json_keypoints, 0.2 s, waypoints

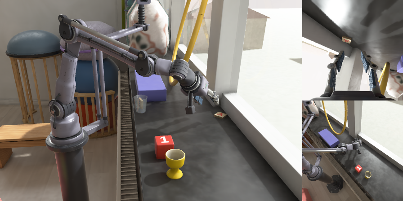R 470 291 74, 5 75 -66, -96 -14 -23, 50. Camera 865 -520 452, -58 72 -40, 78 63 0
{"arm": {"points": [464.9, 201.0, 152.9, 503.9, 296.2, 82.1, 436.6, 286.4, 66.2]}}

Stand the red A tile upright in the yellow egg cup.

{"arm": {"points": [485.8, 211.7, 147.2, 524.1, 304.3, 72.5, 454.6, 301.2, 65.8]}}
